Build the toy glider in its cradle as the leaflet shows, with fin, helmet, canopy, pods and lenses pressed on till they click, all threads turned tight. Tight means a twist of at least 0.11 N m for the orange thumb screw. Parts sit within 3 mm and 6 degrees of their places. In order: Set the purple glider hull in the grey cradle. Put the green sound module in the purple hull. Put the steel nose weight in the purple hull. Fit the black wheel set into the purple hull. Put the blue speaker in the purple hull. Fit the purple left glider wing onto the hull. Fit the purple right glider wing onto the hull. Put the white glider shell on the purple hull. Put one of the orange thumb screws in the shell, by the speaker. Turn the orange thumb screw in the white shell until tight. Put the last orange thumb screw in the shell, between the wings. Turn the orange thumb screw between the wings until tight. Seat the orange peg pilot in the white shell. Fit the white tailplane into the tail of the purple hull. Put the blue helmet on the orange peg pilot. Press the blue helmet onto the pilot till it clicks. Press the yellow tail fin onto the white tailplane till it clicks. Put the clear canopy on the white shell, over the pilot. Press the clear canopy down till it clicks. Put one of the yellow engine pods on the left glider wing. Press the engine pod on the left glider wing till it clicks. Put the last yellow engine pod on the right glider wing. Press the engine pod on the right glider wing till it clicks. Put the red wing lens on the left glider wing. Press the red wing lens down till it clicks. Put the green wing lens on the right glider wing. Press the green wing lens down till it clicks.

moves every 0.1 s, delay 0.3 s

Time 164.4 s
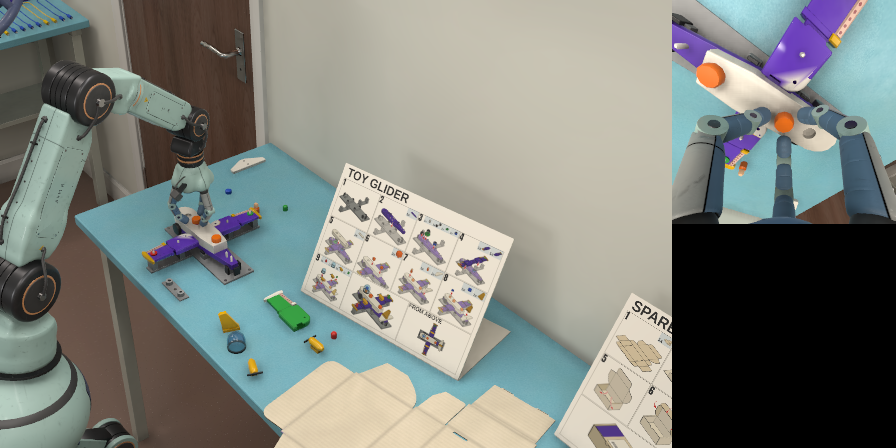C535 R425805695500600500431500572033t500476646i521513646m479512646e388694633

R500500500500441500500
R500500500500446500500t500503500i497498500m504498500
R500500500500466500500
R500500500500488500500t500503500m504498500
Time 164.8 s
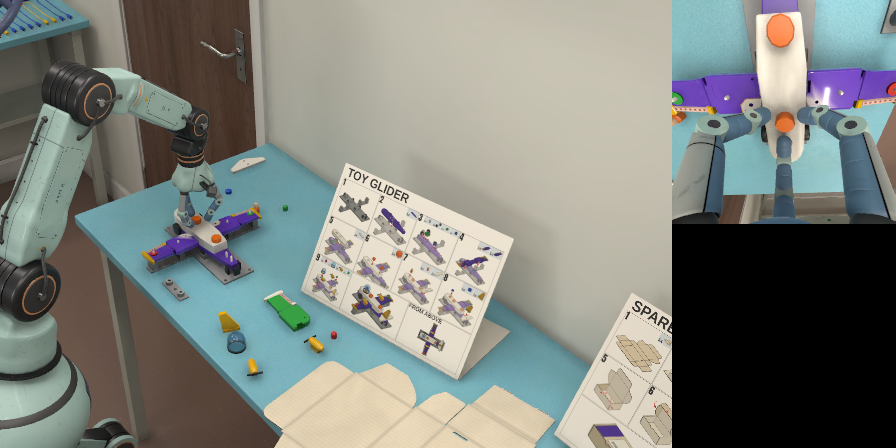C535 R425805695500600500402500481033t500476646i521513646m479512646e388694633

Rt500503501i497498501m504498500
Rt500503501i497498501m504498500
Rt500504500i496498500m504497500
Rt500505500i495497500m500499500
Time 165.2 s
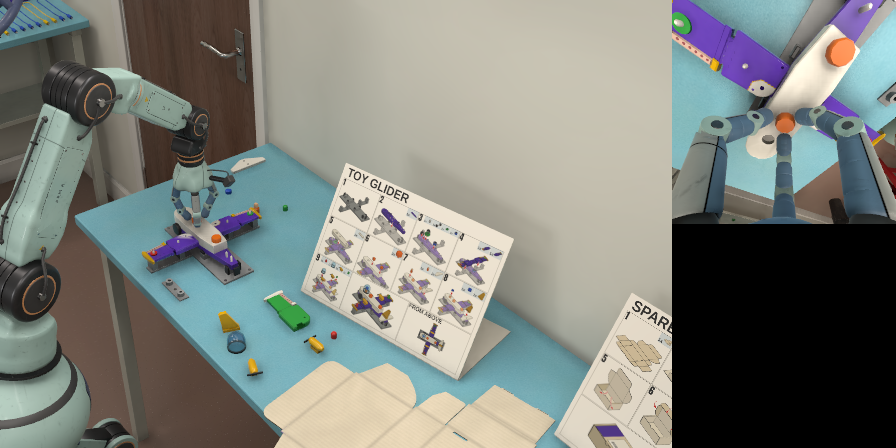C535 R425805695500600500425500434027t500478646i519511646m482510646e388694634

Rt500505500i499499500
Rt500502499i496498498m504498498
Rt500505497i491495495m510495496
R499500500500504500500t500507496i488493494m513493494
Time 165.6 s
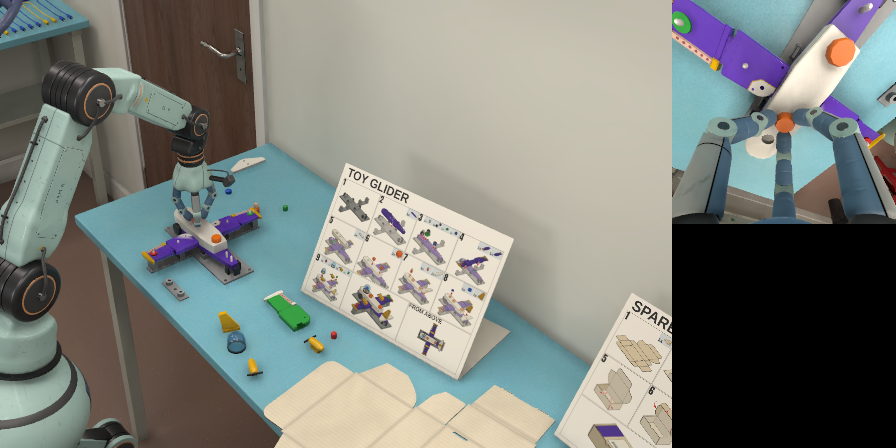C535 R425805695500600500425500434020t500483647i516510647m484509647e388694634

R500500500500525500500m511494495
R500500500500547500500
R500500500500556499500i488494494m511494495
R500500500500558499500t500509496i486494493m512493494
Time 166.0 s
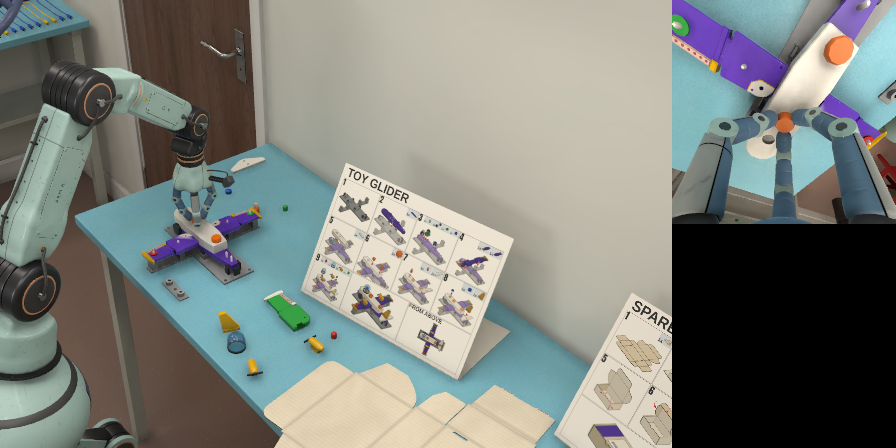C535 R425805695500600500420500440018t500484646i516509647m486508646e388694634

R500500500500558500500t500510495i485493492m513492493
R500500500500559500500
R500500500500559500500
R499500500500559500500
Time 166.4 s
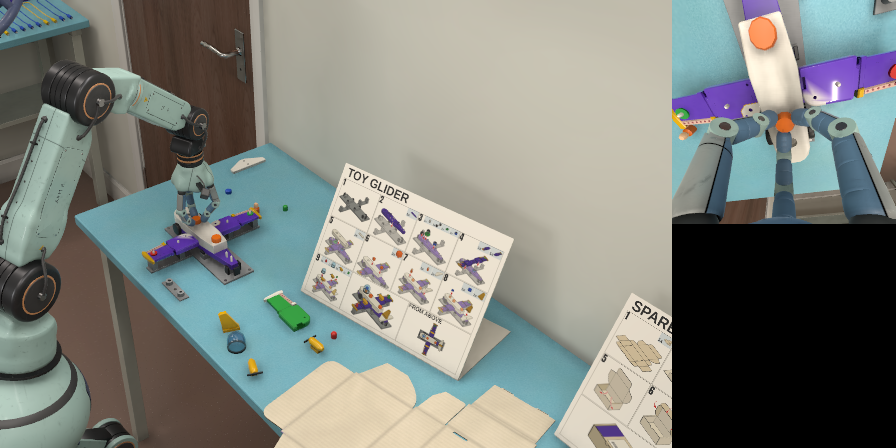C535 R425805695500600500402500519018t500484646i516508647m486508646e388694633

R499500500500559500500
R500500501500559500500
R500500501500558500500
R499500501501559500500
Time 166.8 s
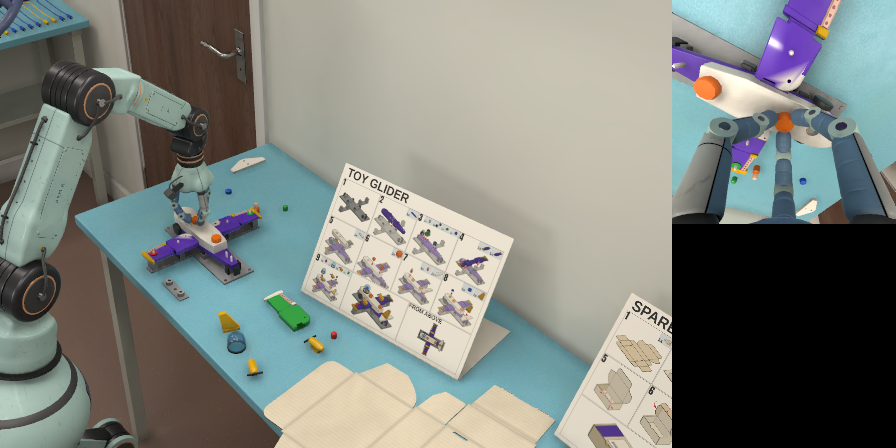C535 R425805695500600500454500589017t500483646i516508646m486507646e388694634

R499500501501559500500
R500500501500558500500
R500500501500559500500
R499500501500560500500
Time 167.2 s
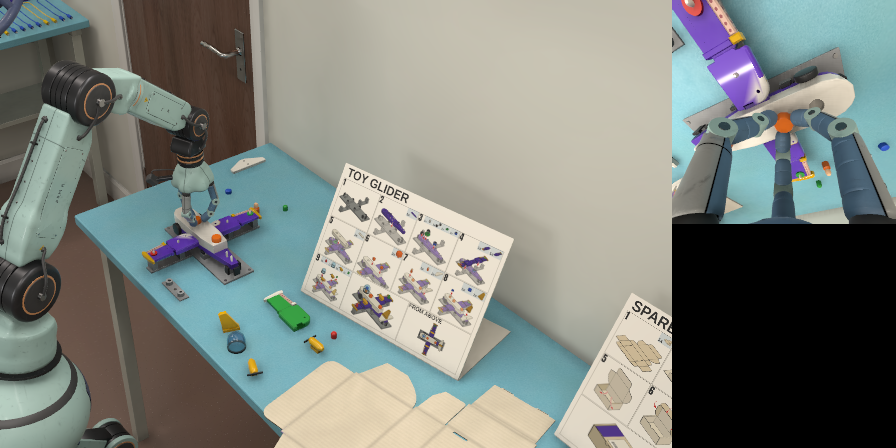C535 R425805695500600500529500596017t500483646i515508646m485507646e388694634

R499499501500559500500
R500500501500558500500i486494493m515494493
R500500501501559500500
R500500500501559499500
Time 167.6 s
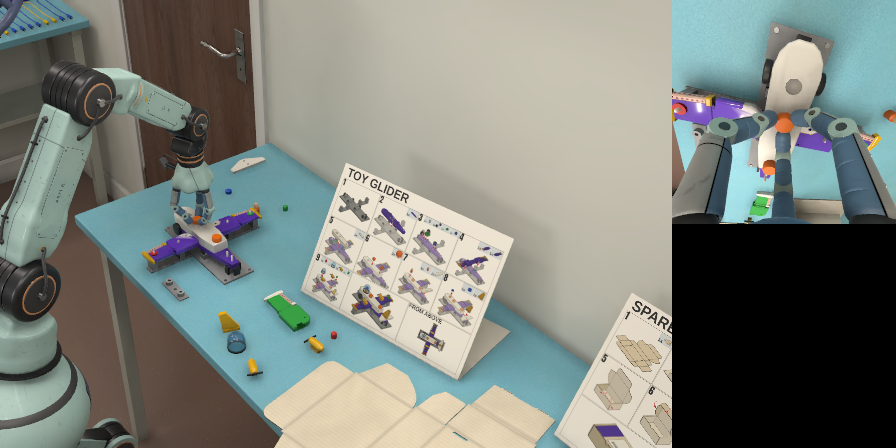C535 R425805695500600499596500527017t500483646i515508646m485507647e388694634

R500500500500558499500
R500499501500559500500
R500499500500558500500
R500500500500559500500
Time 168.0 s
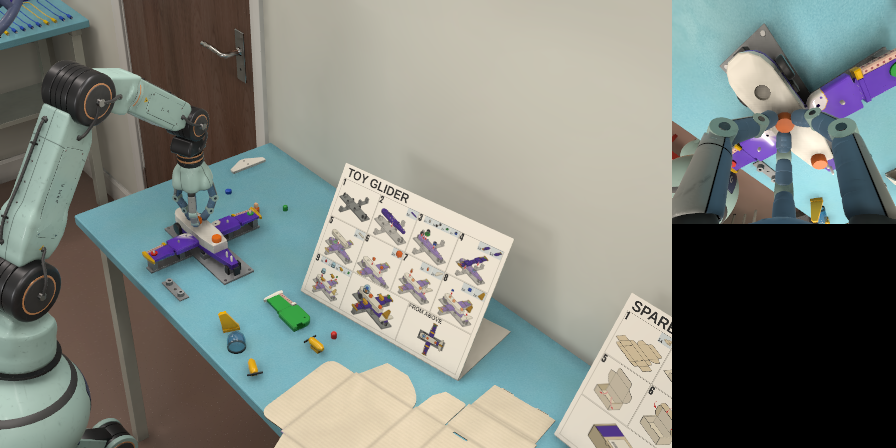C535 R425805695500600500582500442017t500484646i515509647m486508647e388694634

R500500500500558500500
R500500500500555500500
R500500500500535500500
hold
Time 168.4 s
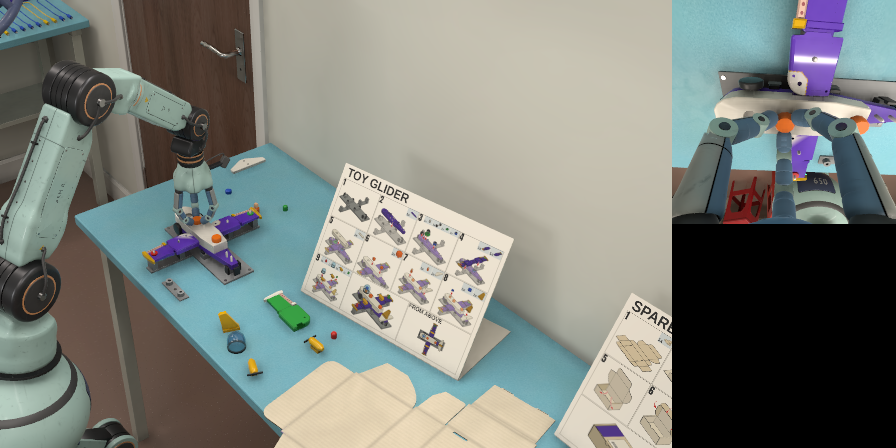C535 R425805695500600500507500400017t500484646i515509647m486508647e388694634

R500499500500502499500
hold
hold
Rt500507497i488495495m510494495
